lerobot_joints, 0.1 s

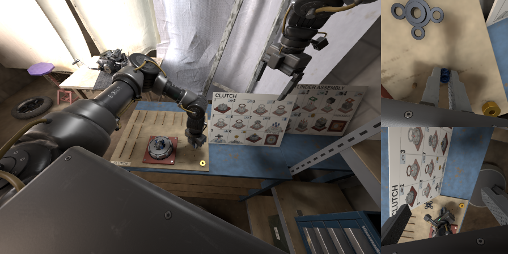R joints 134 -5 -139 73 -49 56 -145, 591 -66 402, 0 0 -100, -71 -70 0, 110. L joints 87 19 -119 103 -61 -9 -25, 462 155 33, 0 0 -100, -30 -95 0, 14. Torso joints 781. Base. Head 24 52. Camera 119 31 670, 56 25 -79, 41 -91 0
{"right_j1.pos": 134.1, "right_j2.pos": -5.5, "right_j3.pos": -139.0, "right_j4.pos": 73.2, "right_j5.pos": -49.4, "right_j6.pos": 56.4, "right_j7.pos": -144.9, "right_grip.pos": 100, "left_j1.pos": 87.2, "left_j2.pos": 18.9, "left_j3.pos": -119.3, "left_j4.pos": 103.2, "left_j5.pos": -60.8, "left_j6.pos": -9.1, "left_j7.pos": -25.0, "left_grip.pos": 13, "t1.pos": 781.4, "forward.pos": 0.0, "left.pos": 0.0, "turn_left.pos": 0.0, "pan.pos": 24.0, "tilt.pos": 52.0}

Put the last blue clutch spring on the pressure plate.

{"right_j1.pos": 134.2, "right_j2.pos": -5.4, "right_j3.pos": -138.9, "right_j4.pos": 73.3, "right_j5.pos": -49.5, "right_j6.pos": 56.4, "right_j7.pos": -144.9, "right_grip.pos": 100, "left_j1.pos": 89.4, "left_j2.pos": 19.4, "left_j3.pos": -118.3, "left_j4.pos": 105.4, "left_j5.pos": -62.4, "left_j6.pos": -7.7, "left_j7.pos": -23.4, "left_grip.pos": 0, "t1.pos": 781.4, "forward.pos": 0.0, "left.pos": 0.0, "turn_left.pos": 0.0, "pan.pos": 24.0, "tilt.pos": 52.0}
